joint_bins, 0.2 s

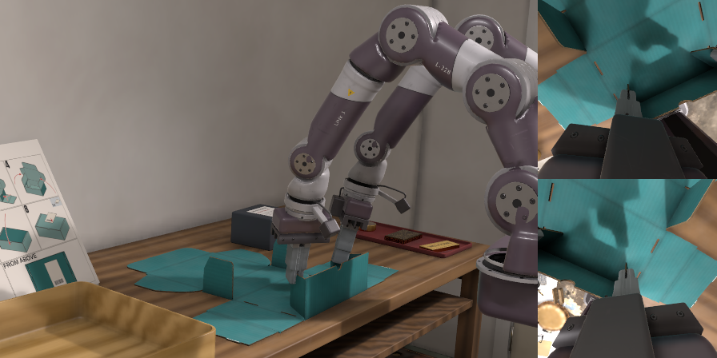R joints -24 32 15 101 6 20 -18, 464 -4 65, 18 12 -98, 58 -81 1, 2. L joints 0 20 31 97 17 23 -53, 467 159 66, 16 -12 -98, -62 -78 0, 2. Torso joints 633. Base. Camera -268 1376 503, 54 -82 -18, -83 -56 5

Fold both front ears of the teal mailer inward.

133 136 123 115 110 152 214 0 129 143 114 118 92 146 235 1 128 128 128 128
